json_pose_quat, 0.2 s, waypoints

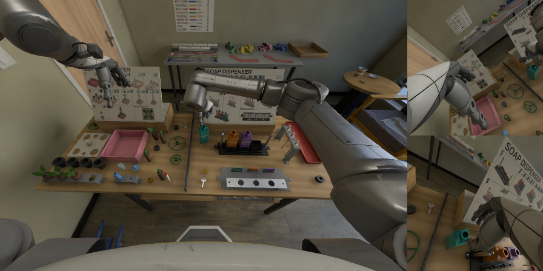R 660 4 187, -1 -1 -100, 91 -41 -1, 46, tips 14 20 134, 26 82 135, 7 81 135, -11 43 71. L 538 287 425, 0 0 -100, -100 0 0, 104, tips 9 10 133, 25 -112 135, 6 -113 135, -11 -113 131. Base. Head 0 50. Camera 134 3 687, 64 0 -77, 0 -100 0
{"right": {"position": [0.660, 0.004, 0.187], "rotation": [0.001, -0.839, -0.544, 0.007], "gripper": 0.046, "thumb": [0.014, 0.020, 0.134], "index": [0.026, 0.082, 0.135], "middle": [0.007, 0.081, 0.135], "ring": [-0.011, 0.043, 0.071]}, "left": {"position": [0.538, 0.287, 0.425], "rotation": [0.001, 0.707, -0.707, 0.000], "gripper": 0.104, "thumb": [0.009, 0.010, 0.133], "index": [0.025, -0.112, 0.135], "middle": [0.006, -0.113, 0.135], "ring": [-0.011, -0.113, 0.131]}, "base": [0.000, 0.000, 0.000], "head": [0.001, 0.874]}

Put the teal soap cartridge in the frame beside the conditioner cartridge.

{"right": {"position": [0.661, 0.006, 0.171], "rotation": [0.001, -0.839, -0.545, 0.003], "ring": [-0.011, 0.044, 0.071]}, "head": [0.002, 0.873]}
